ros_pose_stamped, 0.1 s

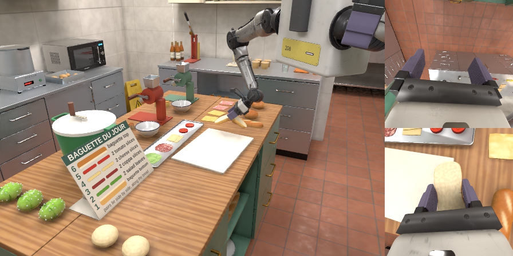R 107 -486 114, 65 -36 -67, -49 -87 1, 53. L 374 503 663, 13 -9 -99, -78 -63 -5, 94. Base. Camera 815 902 732, -30 -86 -41, -94 33 -1
right_pose: {position: {x: 0.1068, y: -0.4861, z: 0.1143}, orientation: {x: 0.884, y: -0.228, z: 0.393, w: 0.104}}
right_gripper: {position: 0.0531}
left_pose: {position: {x: 0.3739, y: 0.5033, z: 0.6634}, orientation: {x: 0.898, y: -0.432, z: 0.079, w: 0.011}}
left_gripper: {position: 0.0940}
base: {forward: 0.0000, left: 0.0000, turn_left: 0.000}

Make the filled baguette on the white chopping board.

right_pose: {position: {x: 0.1288, y: -0.4710, z: 0.1138}, orientation: {x: 0.901, y: -0.153, z: 0.400, w: 0.071}}
right_gripper: {position: 0.0530}
